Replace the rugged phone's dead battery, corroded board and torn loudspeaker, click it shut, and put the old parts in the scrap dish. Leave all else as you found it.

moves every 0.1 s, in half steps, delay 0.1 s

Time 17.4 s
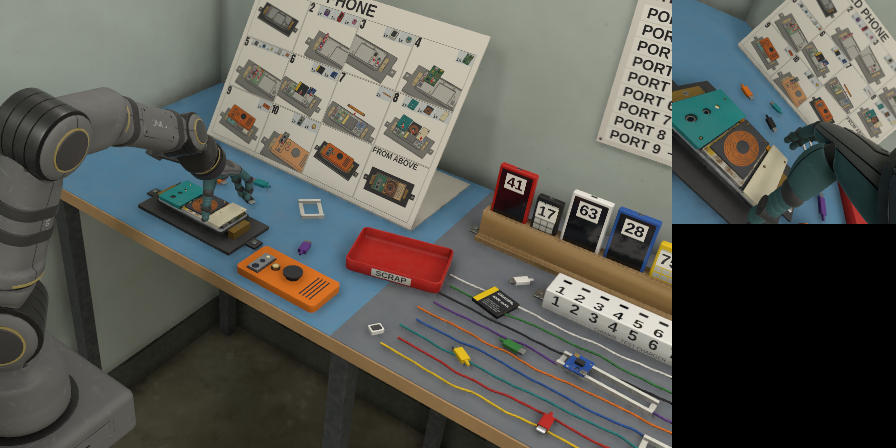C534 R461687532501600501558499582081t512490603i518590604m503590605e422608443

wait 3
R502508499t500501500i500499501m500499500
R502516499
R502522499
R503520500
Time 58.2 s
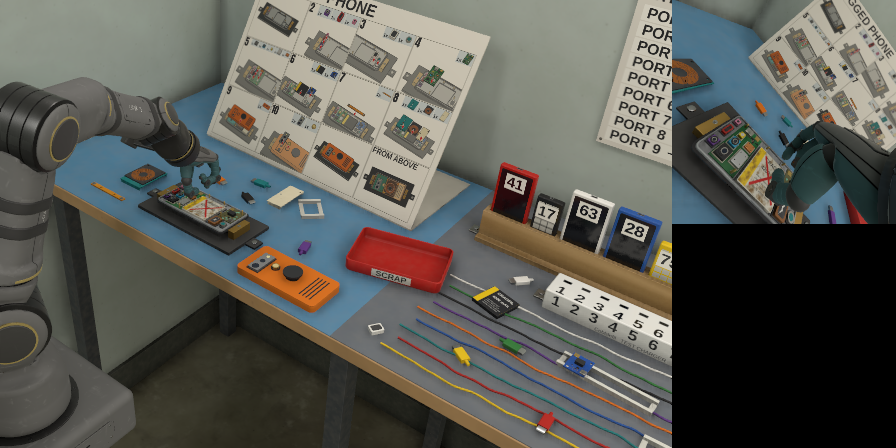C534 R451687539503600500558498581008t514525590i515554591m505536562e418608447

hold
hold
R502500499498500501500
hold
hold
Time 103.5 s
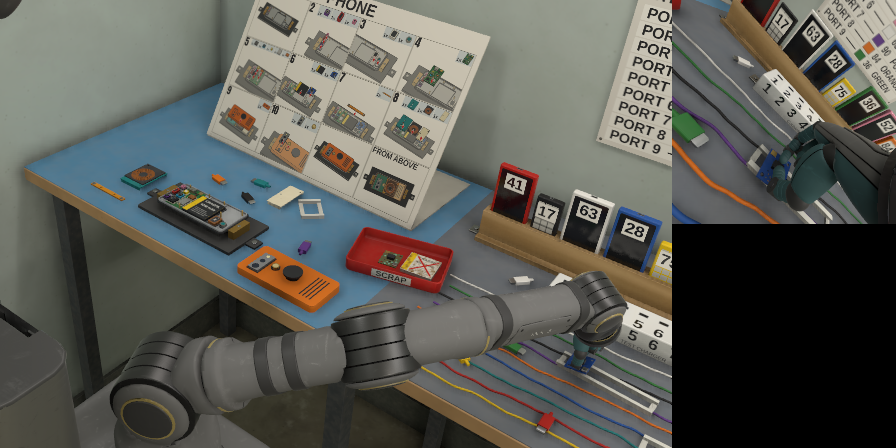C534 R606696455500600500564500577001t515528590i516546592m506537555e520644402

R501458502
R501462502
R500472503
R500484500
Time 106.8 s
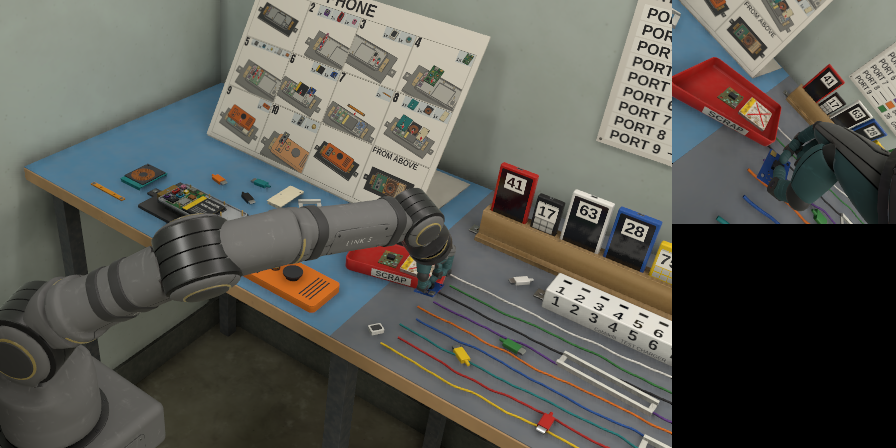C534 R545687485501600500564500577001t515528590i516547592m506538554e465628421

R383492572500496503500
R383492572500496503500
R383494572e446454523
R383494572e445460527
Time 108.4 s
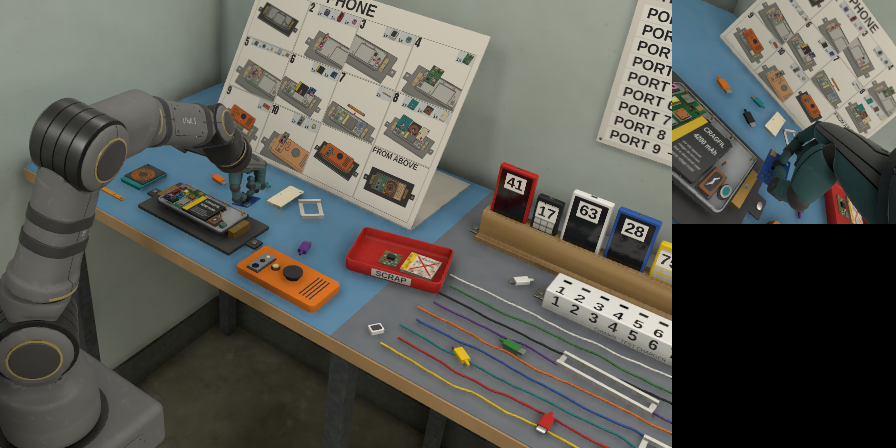C534 R469683532500600500559500581001t515528590i516547592m506538554e433609441

R479540515t502504498i500496498
R489536506
R497524500
hold
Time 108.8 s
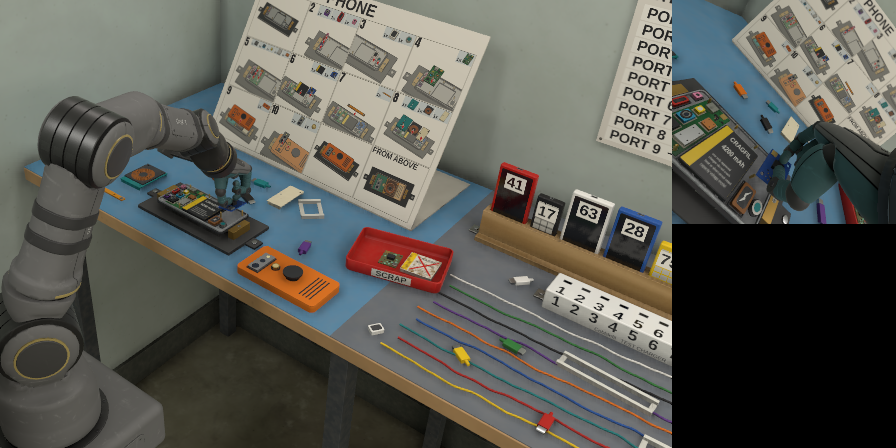C534 R465689535500600500558500581001t516528590i515546592m506538554e434610443

hold
hold
hold
hold
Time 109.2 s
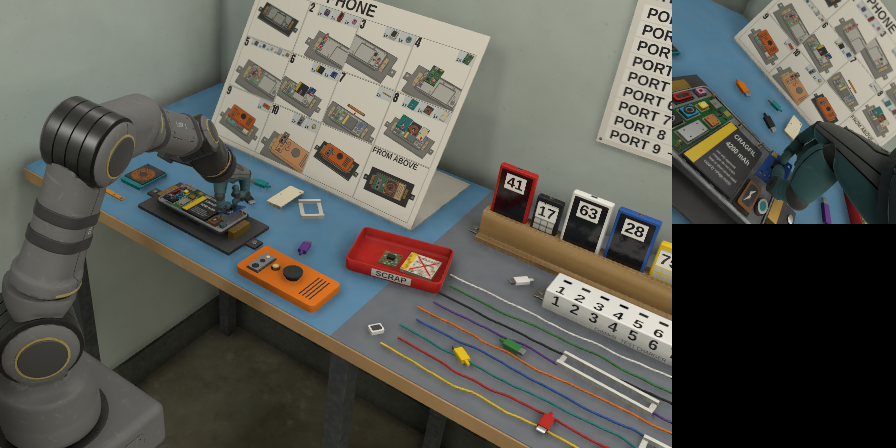C534 R465690535500600500558500581001t516528590i515546592m506538554e434610443

hold
R503498500
hold
R503500500
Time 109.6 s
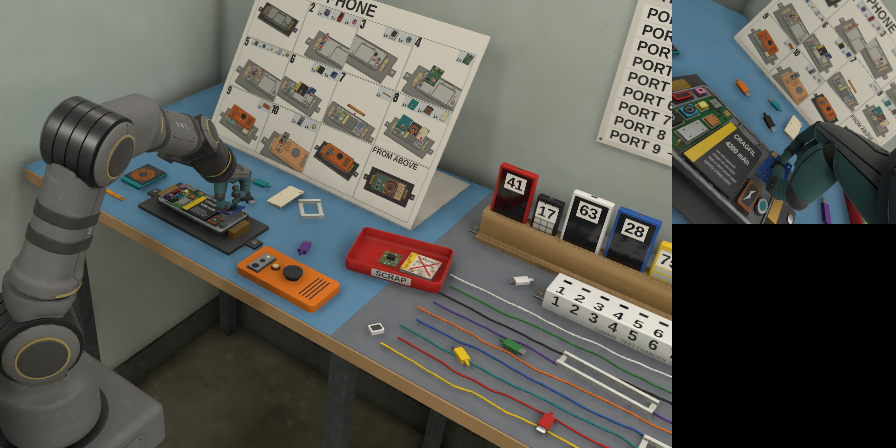C534 R465690535500600500558500581001t516528590i515546592m506538554e434610443

hold
hold
R501502502499490498500
R501504504499480498500
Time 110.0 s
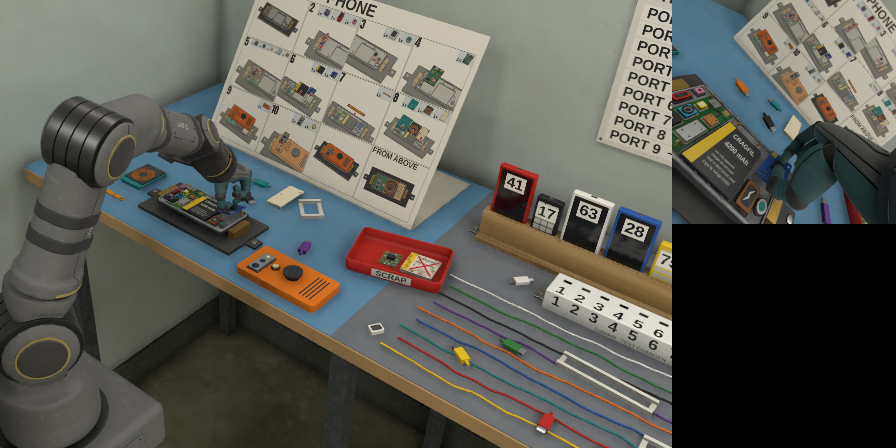C534 R465690535500600500558500581001t516528590i515546592m506538554e435610443

R501508504499480498500t499504498
R501510502e519506498
R500512500
R502514499
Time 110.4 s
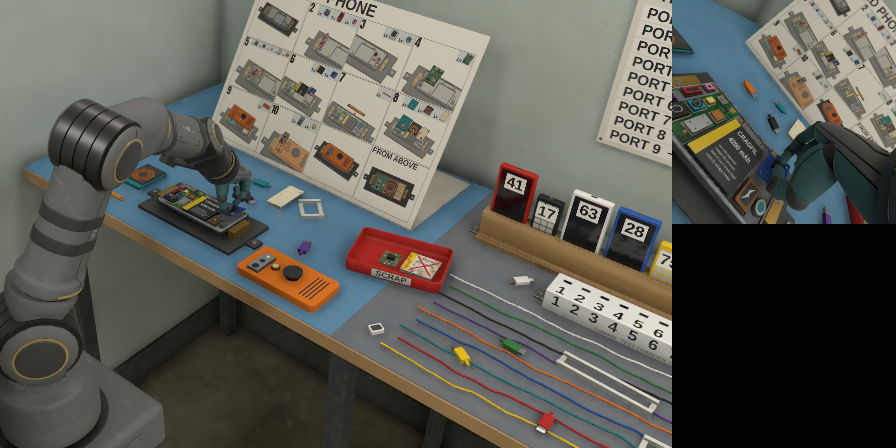C534 R465692535501600500550500587001t516528590i515546592m506538554e437611443

R501514502
R501514502
hold
hold
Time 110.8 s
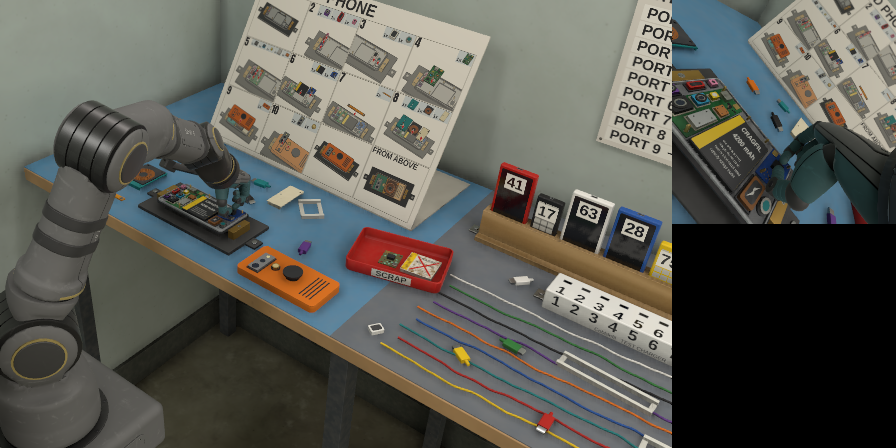C534 R465694535501600499550500587002t516527591i516546591m506538554e438611444

hold
Rt499504498i500498499
Rt500501500i500499500
Rt500499500i500501500
Rt500498500i500502500
R502502499t500498500i500503500
Rt500497500i499503500
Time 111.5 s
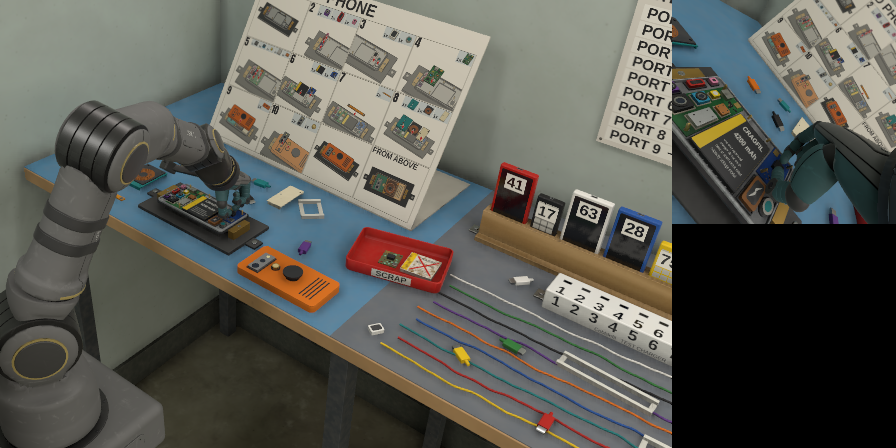C534 R465694536501600499550500587004t516526590i516547591m506538554e438611444

Rt500496500i499504500
Rt499499500i499505500m500499504
Rt499501500m500499506
Rm500499506
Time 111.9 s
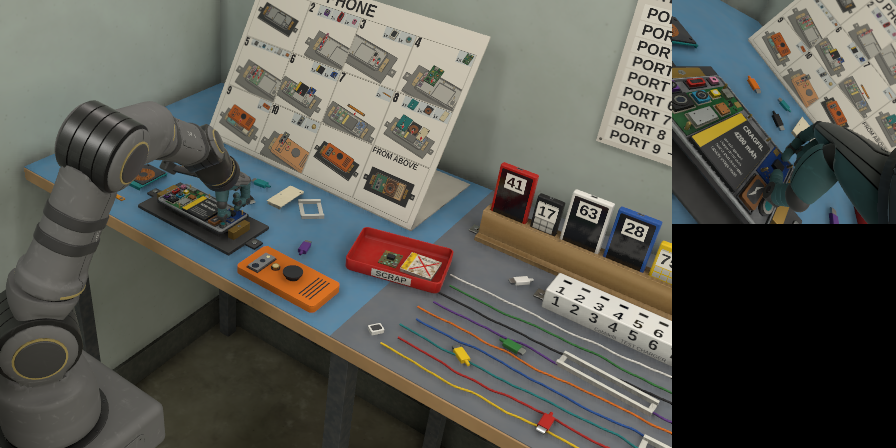C534 R465694535501600499550500587008t515524590i515552591m506537557e438611444

Rm500500505
Ri500501500
R500498500
R500486500
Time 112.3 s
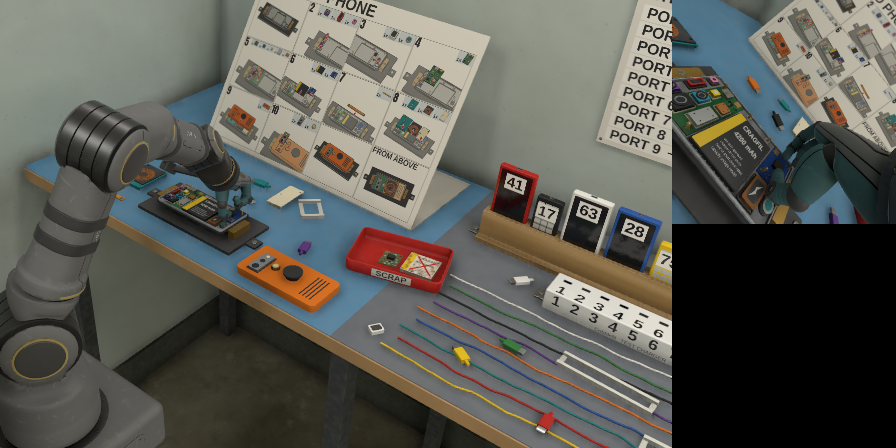C534 R465694535501600499550500587008t515525590i515554591m506537562e438611444

R499474498
R494462492500504500500
R485460481502508499500
R472474469503512500500
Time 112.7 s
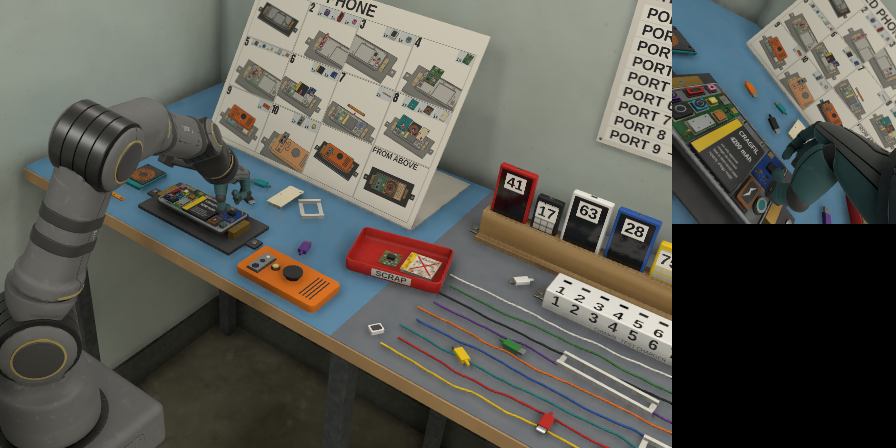C534 R464689534501600500552500586008t515525590i515554591m506537562e435609441

R463492461504516499500
R469514466
R482524478502508499500
R492522491500504500500
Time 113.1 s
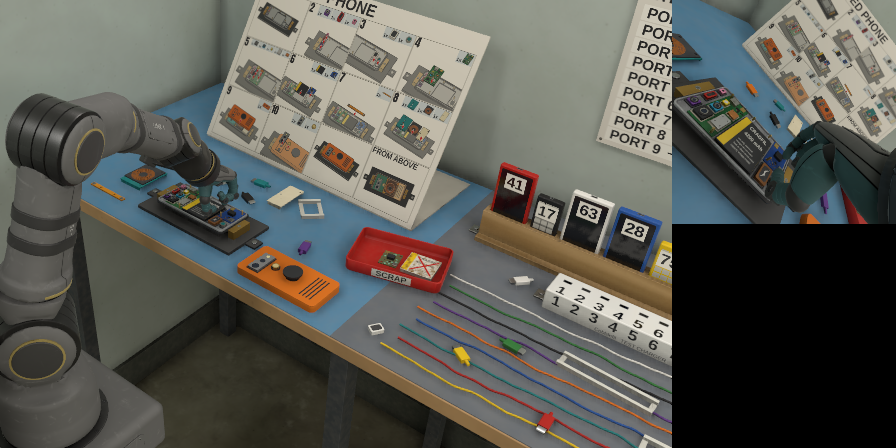C534 R459690529502600502558497582008t515525590i515554591m506537562e426607438

hold
hold
hold
hold
R503506500t499496500i499504500
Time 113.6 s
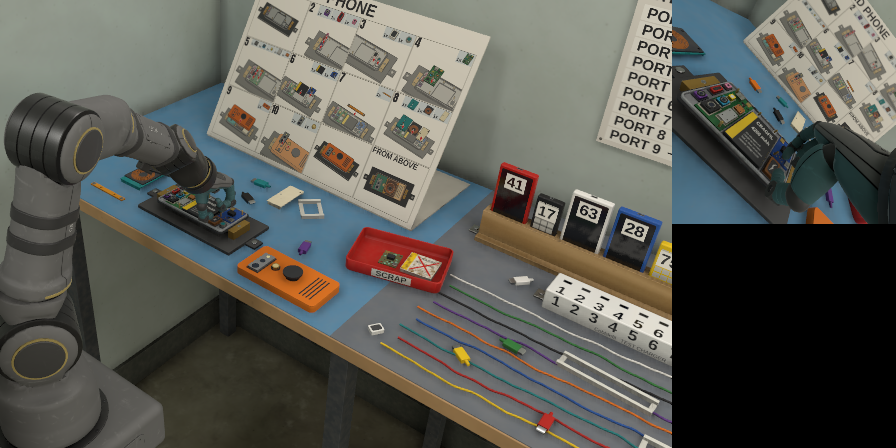C534 R458691528502600502558498581008t515525590i515554591m506537562e427607439

R503514500
R502518499
R502516499
hold
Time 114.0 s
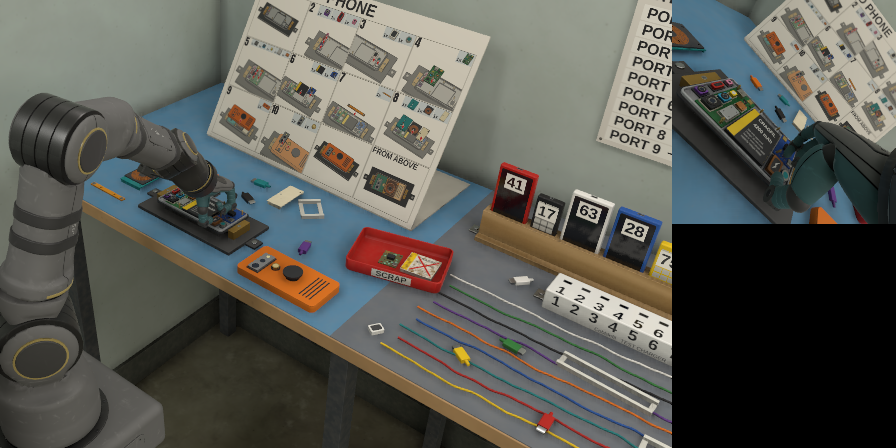C534 R459694528502600502558498581014t514521590i514558591m506537562e428607439

hold
R502502499502500499500
R500500500
hold
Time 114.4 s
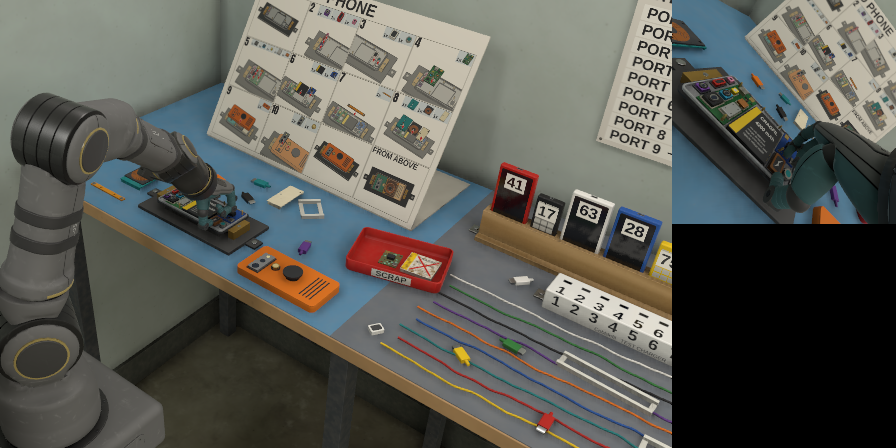C534 R459694528502600502558497581014t514521590i514558591m506537562e428607440

hold
hold
R503500500t501505500i501495500
R503502500
Ri501495500
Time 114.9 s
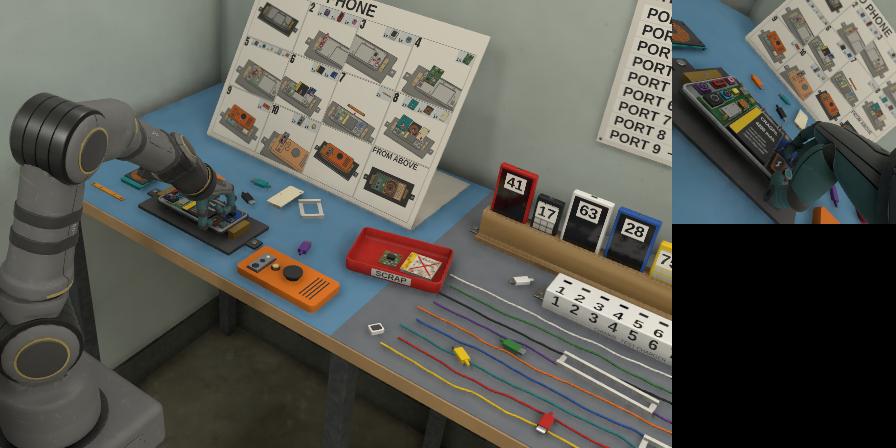C534 R459694528502600502558497581010t514523591i515555591m506537562e428607440

Rt500498500i500495500
Rt500500499i500498499
Rt500502498i500497498m500500499
Rt500504499m500500497
Rt500505499i500496499
Ri501495499m500500497
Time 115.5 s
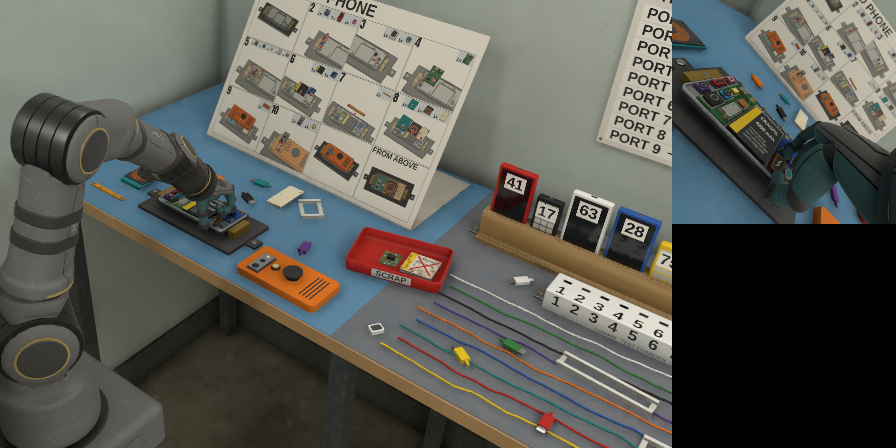C534 R459694528502600502558497581009t514523590i515554591m506537559e428607440

Rt500505498i501494498m500500497
hold
Rt500506498i501493497m500500497
R500498500
R500490500
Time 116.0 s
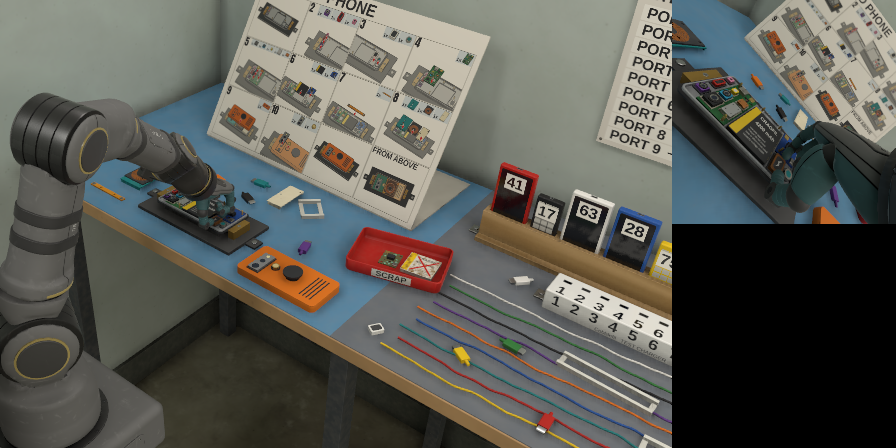C534 R459694528502600502558497581009t514523591i515554592m506537556e428607440

R500482500t501507497m500500498
R503474500
R507466499
R513454500m500501499
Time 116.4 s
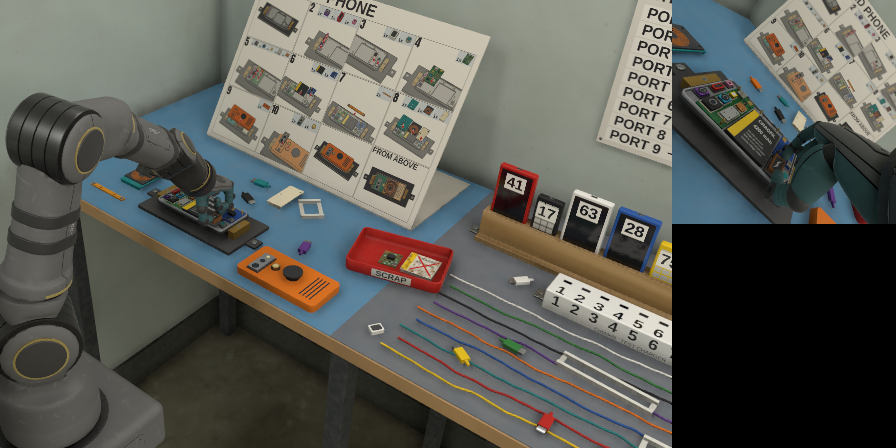C534 R459691528502600502558497581009t515523591i515553592m506537554e426607438

R526450497500498500500
R543452496
R568466491500496503500
R589480489500494503500
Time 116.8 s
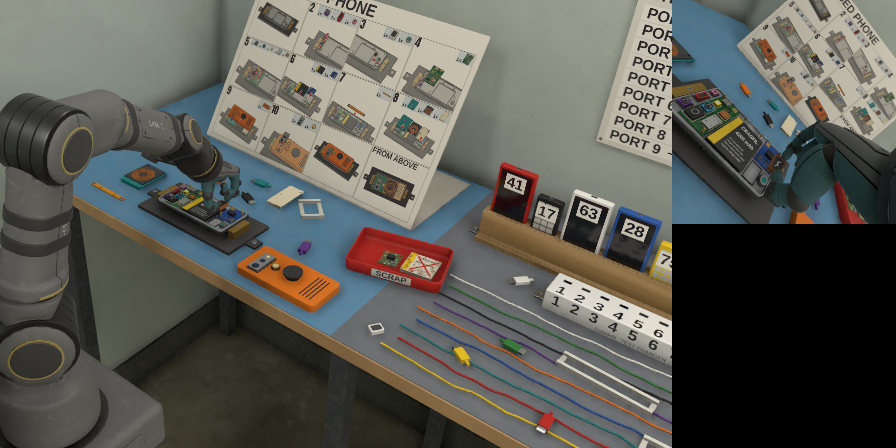C534 R464683528502600502558497582010t515523591i515553592m506538553e425606436

R610492486500494500500e566512495
R623498483500494500500e580520494
R630500482502492499500e591528491
R633500482502492499500
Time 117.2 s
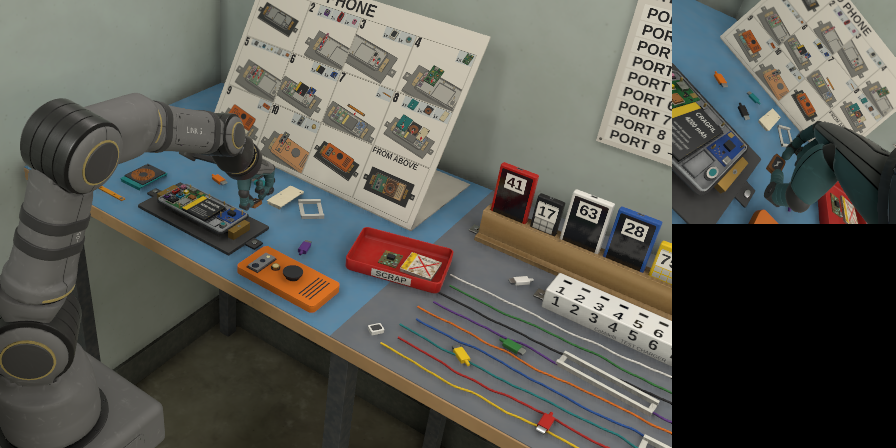C534 R482682525501600502555498584009t515523591i515553592m506538553e438609435

R634500484502492499500
R633500482500494500500
R631500484500494500500
R627500485500492500500
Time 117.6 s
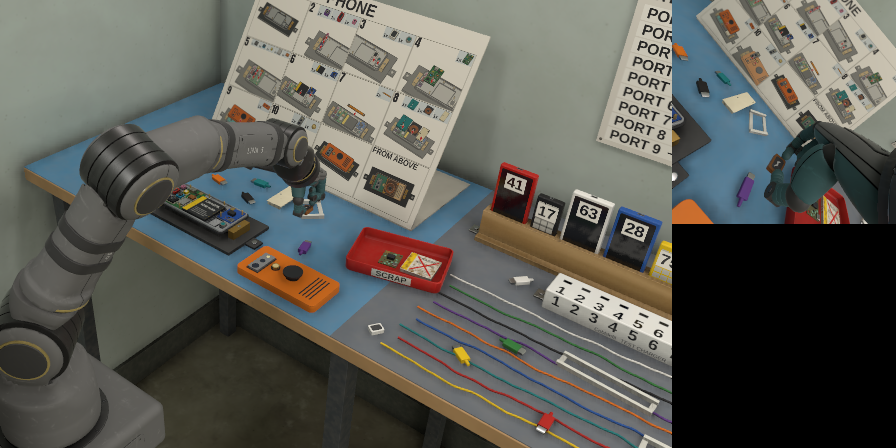C534 R505682523501600502551497586009t515524591i515553592m506538553e453617434

R617508485
R600518486502494499500
R576532489
R553544493
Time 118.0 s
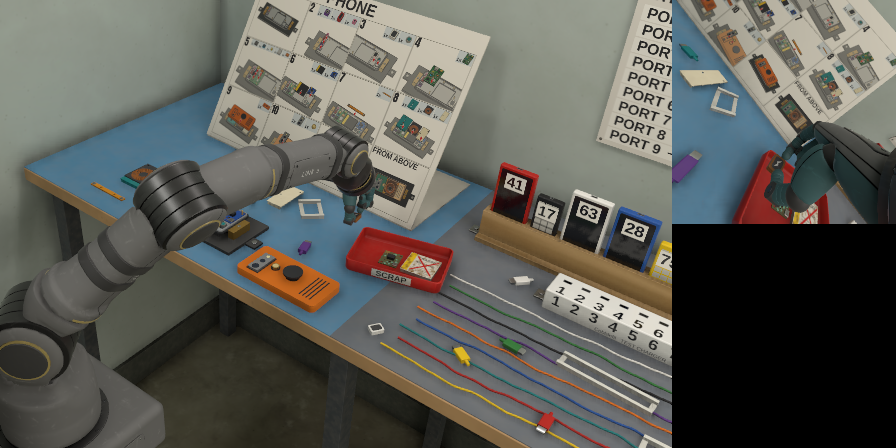C534 R524683520501600503547497588009t515524591i515553592m506538553e465628436

R533548496499498498500
R517542499
R507530499
hold
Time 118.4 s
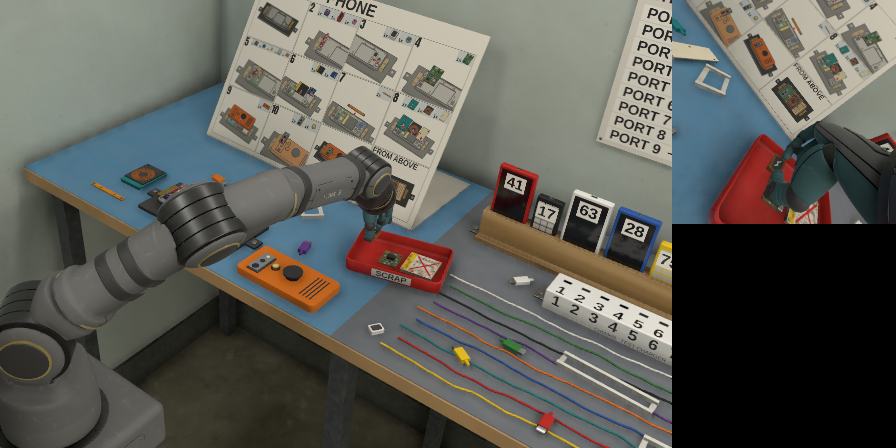C534 R530691520501600502546498589009t515524591i515553592m506538553e468633437

R500506500
hold
hold
hold
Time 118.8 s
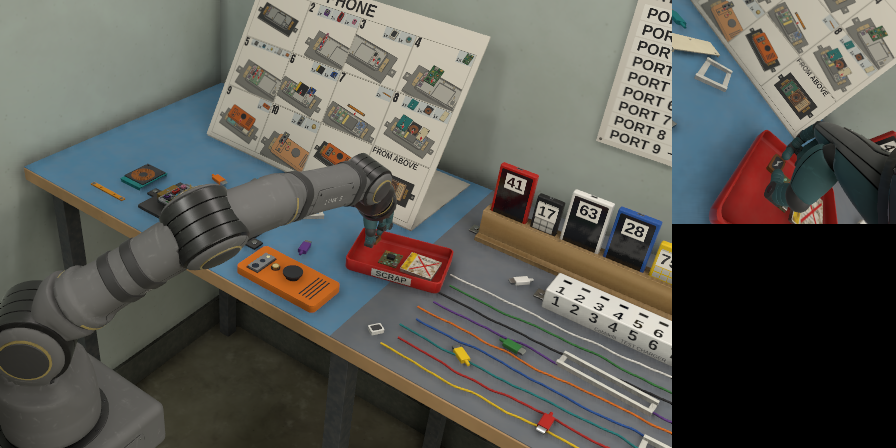C534 R530693520501600502546497589009t515524591i515553592m506538553e468633437

hold
hold
R498498501
Rt499506497i501493496
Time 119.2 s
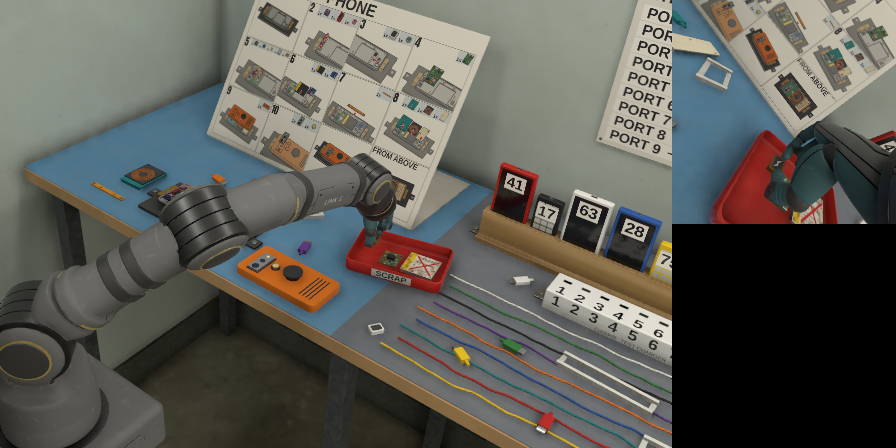C534 R530693520501600502546497589009t515524590i515553592m506538553e468633437

hold
R498500501
hold
hold
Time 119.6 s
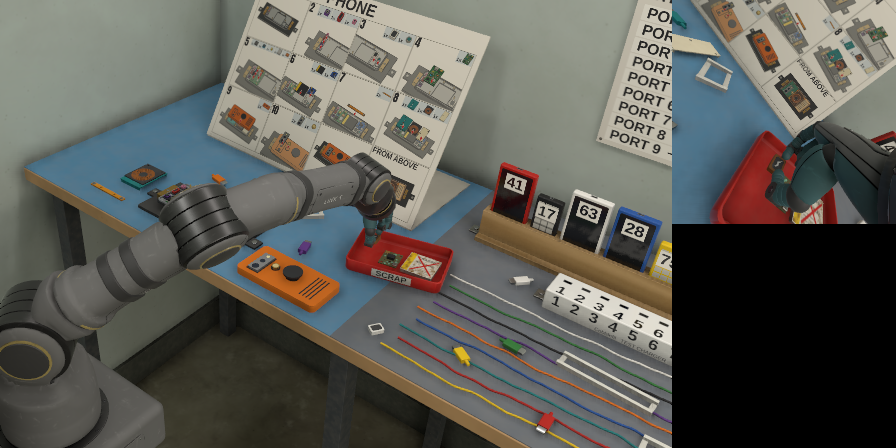C534 R530692520501600502546497589009t514524590i515553592m506538553e468633437

hold
R500510497
R500520497502502499500
R500530497
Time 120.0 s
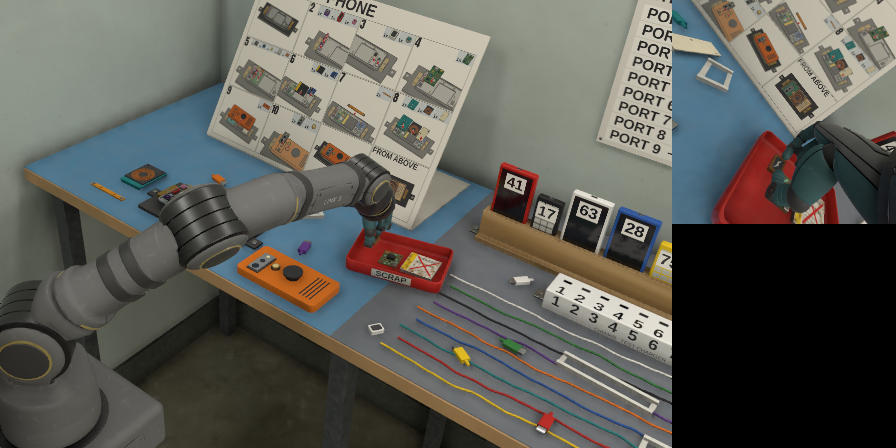C534 R529694520501600502546497589009t514524590i515554592m506538553e468633436

R500530497
R500528500
R500520500
R500512500
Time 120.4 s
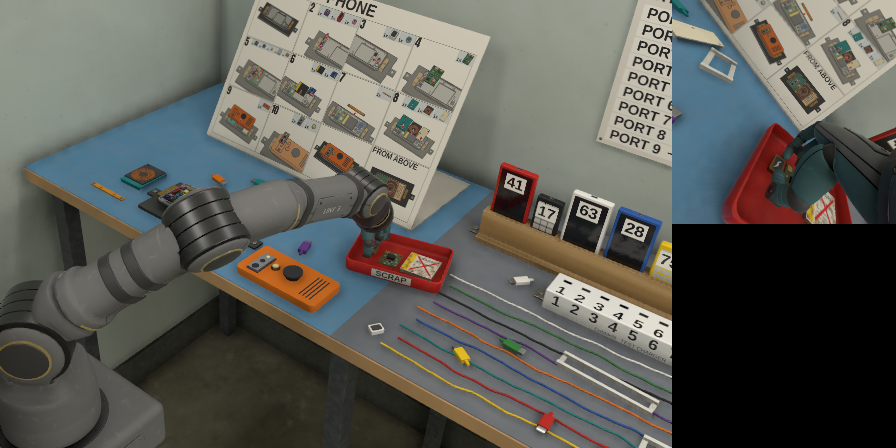C534 R530699519502600503547497588009t514524590i515554592m506538553e469634436

hold
hold
hold
Rt500504498i501494497
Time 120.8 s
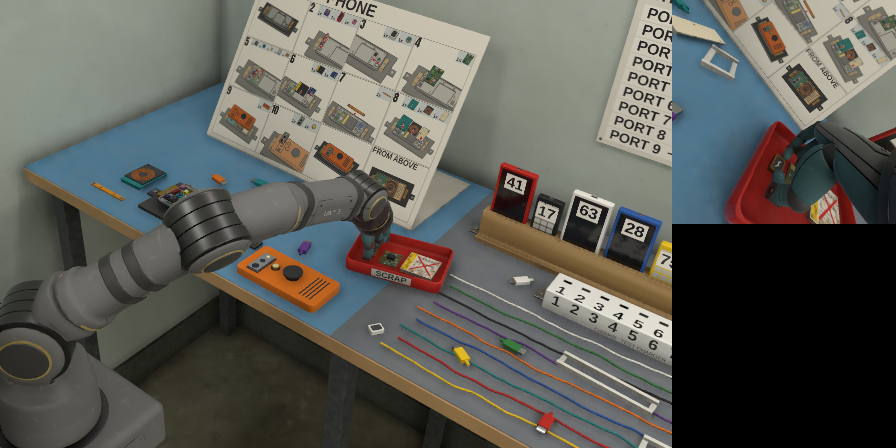C534 R530699519502600503547496588009t514524590i515554592m506538553e469634436

Rt500501499i500498499
Rt500499500i500501500
Rt500498500
Rt500497500i500502500
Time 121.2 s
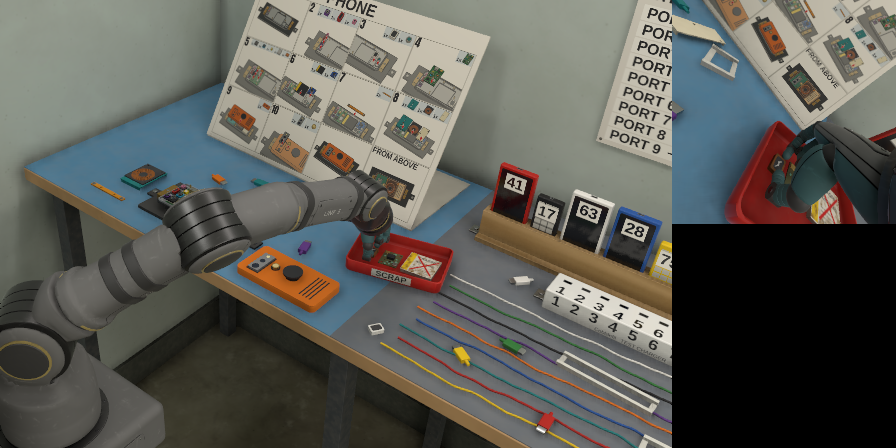C534 R530699519502600503547497588010t514523590i515554592m506538553e469634436

Ri500504500m500499503
Rm500499506
Rm500499506
Rm500500505
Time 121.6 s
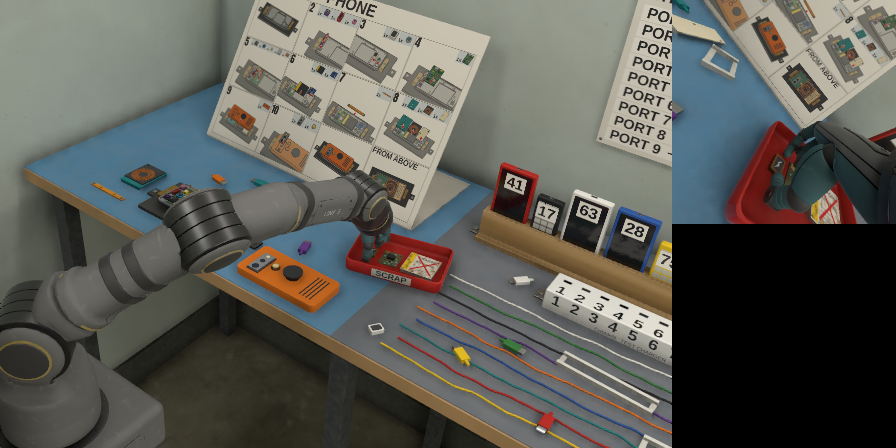C534 R530699519502600503547496588014t514521590i515558592m506536558e469634436

Rm500500504
hold
hold
R500498500
R500488500
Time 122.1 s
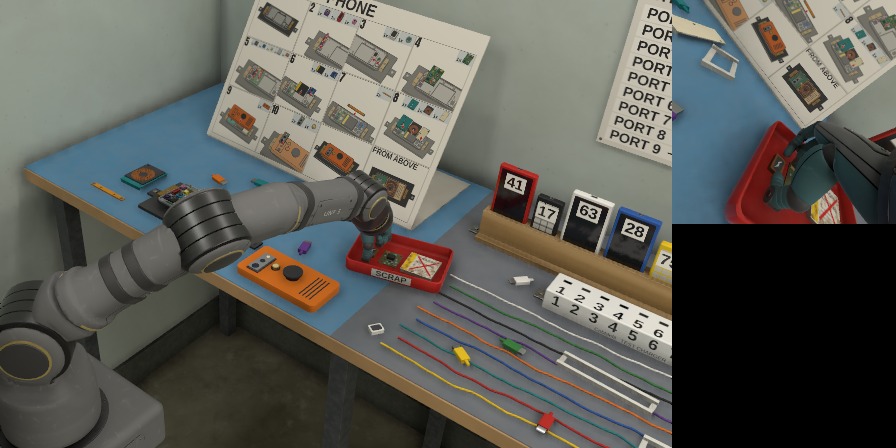C534 R530699519502600503547496588014t514521590i515558592m506536562e469634436

R500476500
R501458494500502500500
R500444487500506500500e488480489
R500440469500512500500
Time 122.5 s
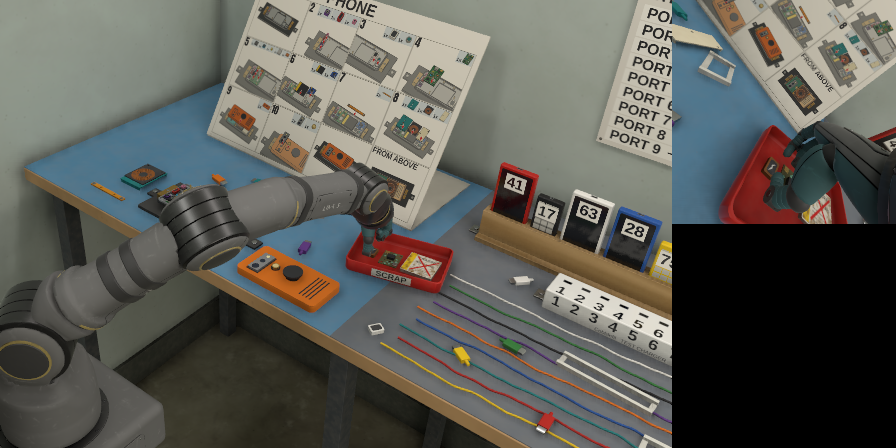C534 R529694519502600503548496588014t514521590i515558592m506536562e468632436

R500446449498522501500
R499462423500532503500
R499478400500542503500
R499490385500548500500
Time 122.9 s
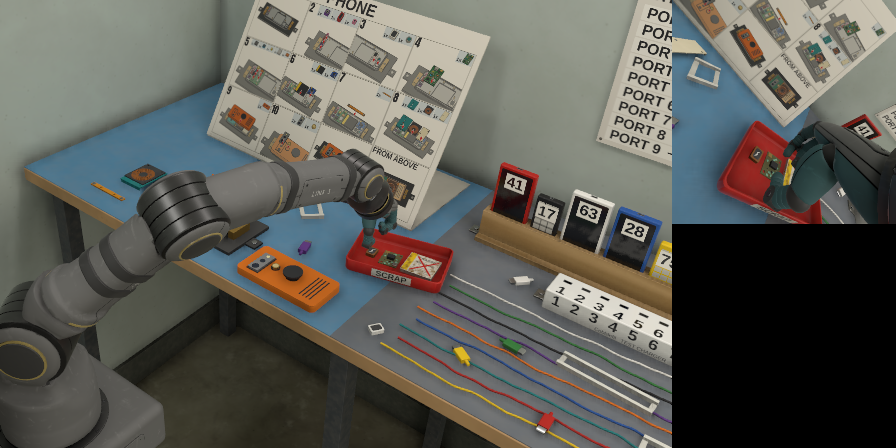C534 R529686507502600503562497579014t514521590i515558592m506536562e460623430

R498496378498550501500
R499498375498552501500
R500502376498552501500
R499510388498548501500
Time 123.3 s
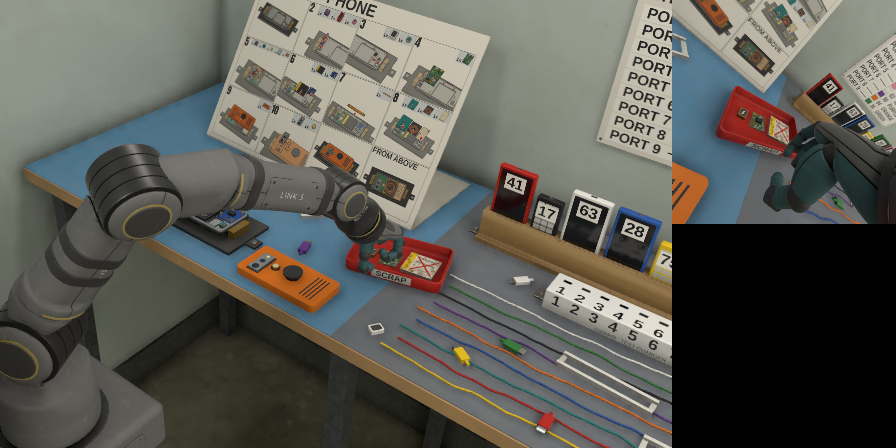C534 R529686486502600502583497556014t514521590i515558592m506536562e448613426

R500522402498540501500
R499540426498530501500
R500552449498522501500
R500552472
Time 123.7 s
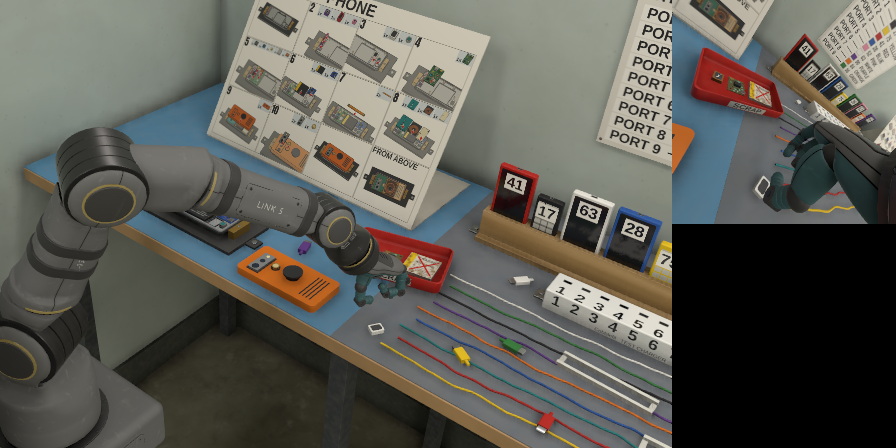C534 R529692471502600501592498538014t514521590i515558592m506536562e443611426

R500542487
R500526497
hold
hold
